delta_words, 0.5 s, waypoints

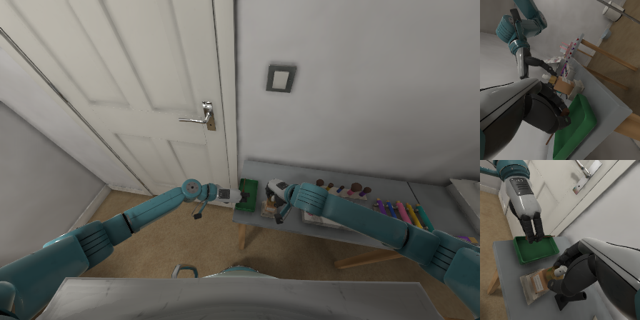R 127 573 266, 0 100 -1, -37 1 93, 23, tips 14 26 124, 22 65 126, 4 63 125. L 7 623 293, 44 84 32, -90 40 17, 9, tips 15 -33 124, 21 -57 125, 4 -57 125. Base. Camera 678, 0 78 63, 100 0 0

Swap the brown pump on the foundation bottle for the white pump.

R left 1 near 1 tipaway 1 cw 31 close 15t503513497i499489497m500497499 L right 0 close 9t500490497i500506498m500504498 B500500500
